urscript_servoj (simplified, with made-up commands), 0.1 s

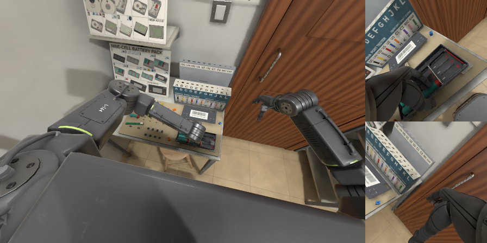R joints 28 52 -32 112 41 -71 30, 527 -264 214, 0 0 -100, 99 14 0, 81, tips 13 -10 103, 18 89 104, 3 89 105, -11 90 102, -24 88 86. L joints 68 17 -115 105 41 -71 104, 361 -6 53, -34 1 -94, -94 2 34, 28, tips 13 -19 105, 20 -60 106, 5 -59 105, -9 -34 55, -18 -34 49. Torso joints 842. Base. Head 12 60. Camera 119 12 695, 49 11 -87, 21 -98 0
right: servoj([0.4929, 0.9089, -0.5499, 1.9513, 0.7241, -1.2439, 0.5246])
right: rq_move(0)
right: set_thumb([0.013, -0.010, 0.103])
right: set_index([0.018, 0.089, 0.104])
right: set_middle([0.003, 0.089, 0.105])
right: set_ring([-0.011, 0.090, 0.102])
right: set_little([-0.024, 0.088, 0.086])
left: servoj([1.1853, 0.2887, -2.0057, 1.8294, 0.7194, -1.2437, 1.8155])
left: rq_move(166)
left: set_thumb([0.013, -0.019, 0.105])
left: set_index([0.020, -0.060, 0.106])
left: set_middle([0.005, -0.059, 0.105])
left: set_ring([-0.009, -0.034, 0.055])
left: set_little([-0.018, -0.034, 0.049])
set_torso([0.842])
set_base([0.000, 0.000, 0.0000])
set_head([0.2106, 1.0461])

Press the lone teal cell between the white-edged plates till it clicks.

right: servoj([0.4942, 0.9088, -0.5497, 1.9512, 0.7251, -1.2451, 0.5243])
left: servoj([1.1835, 0.2775, -2.0308, 1.8282, 0.7091, -1.2328, 1.8392])
left: rq_move(165)
left: set_index([0.021, -0.060, 0.106])
left: set_ring([-0.009, -0.033, 0.056])
set_base([0.000, 0.000, -0.0001])
